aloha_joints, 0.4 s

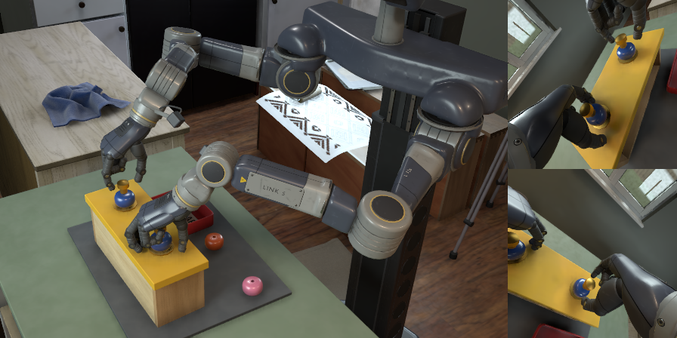R joints 50 97 -79 93 67 -78 55, 569 -232 199, 0 0 -100, 99 -16 1, 28, tips 14 18 124, 15 77 125, 6 44 73, -10 41 62, -22 40 57. L joints 11 86 -76 66 73 -64 12, 600 -56 153, 1 -1 -100, -73 68 -1, 68, tips 15 -5 125, 23 -89 125, 6 -89 125, -10 -40 66, -21 -39 60. Torso joints 524. Base. Camera 1108 769 957, -56 -62 -54, -75 66 3
[0.184, 1.496, -1.322, 1.156, 1.269, -1.124, 0.210, 0.71, 0.015, -0.005, 0.125, 0.023, -0.089, 0.125, 0.006, -0.089, 0.125, -0.010, -0.040, 0.066, -0.021, -0.039, 0.060, 0.868, 1.687, -1.385, 1.629, 1.170, -1.364, 0.957, 0.29, 0.014, 0.018, 0.124, 0.015, 0.077, 0.125, 0.006, 0.044, 0.073, -0.010, 0.041, 0.062, -0.022, 0.040, 0.057, 0.524, 0.000, 0.000, 0.000]

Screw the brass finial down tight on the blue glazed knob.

[0.187, 1.468, -1.338, 1.153, 1.261, -1.103, 0.199, 0.71, 0.015, -0.008, 0.124, 0.023, -0.088, 0.125, 0.007, -0.094, 0.127, -0.010, -0.040, 0.066, -0.021, -0.039, 0.059, 0.974, 1.680, -1.350, 1.754, 1.209, -1.370, 0.918, 0.29, 0.014, 0.017, 0.124, 0.015, 0.077, 0.125, 0.006, 0.044, 0.074, -0.010, 0.041, 0.065, -0.022, 0.040, 0.058, 0.525, 0.000, 0.000, 0.000]
